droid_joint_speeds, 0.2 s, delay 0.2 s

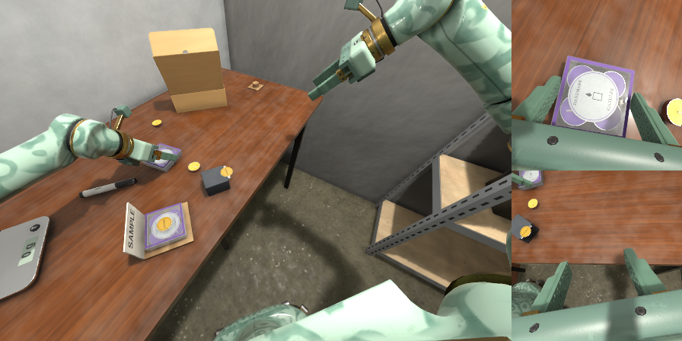R joints 90 68 -49 103 -106 92 -45, 588 -300 217, 40 51 -76, 79 -61 0, 66. L joints 92 42 -81 93 -128 62 -3, 679 150 31, 47 -37 -80, -62 -78 -1, 87. Torso joints 153. Base. Camera 227 -23 425, 59 -19 -79, -31 -95 0

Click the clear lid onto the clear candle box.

[0.00, 0.00, 0.00, 0.00, 0.00, 0.00, 0.00, 0.40, 0.01, 0.01, 0.01, 0.02, 0.00, 0.01, 0.01, 0.27, -0.001, 0.000, 0.000, 0.00]
